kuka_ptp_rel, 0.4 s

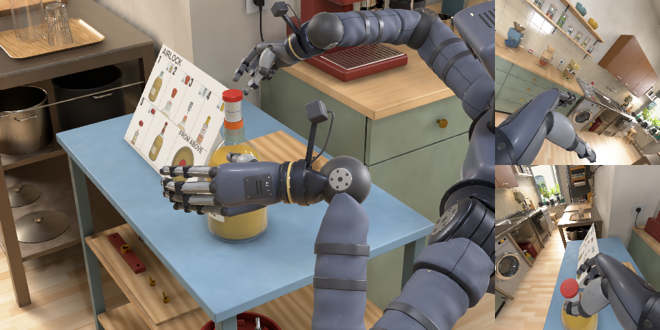R joints 111 46 -87 109 59 -83 128, 617 -161 1153, 52 45 -72, 65 -76 0, 39, tips 15 9 125, 15 83 126, 6 44 74, -10 40 66, -21 39 60. L joints 35 61 20 141 45 -91 114, 458 351 1245, 86 -45 -22, -48 -87 -10, 96, tips 15 12 123, 21 -106 124, 4 -106 125, -13 -107 122, -28 -104 102. Torso joints 624. Base. Camera -15 1232 1799, 36 -80 -49, -92 -40 -3

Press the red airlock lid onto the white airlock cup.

R: PTP_REL {A1 -2.79, A2 -2.44, A3 -1.18, A4 -2.21, A5 -3.12, A6 1.72, A7 1.10}
R: GRIP(36.5)
R: SET_thumb({thumb_x 0.0, thumb_y 0.7, thumb_z 0.0})
R: SET_index({index_x 0.0, index_y -0.3, index_z -0.1})
R: SET_middle({middle_x 0.0, middle_y 0.3, middle_z 0.3})
R: SET_ring({ring_x 1.1, ring_y 0.1, ring_z 0.1})
R: SET_little({little_x -0.4, little_y 0.0, little_z -1.0})
L: PTP_REL {A1 -0.10, A2 -0.06, A3 0.06, A4 -0.06, A5 -0.03, A6 0.06, A7 -0.08}
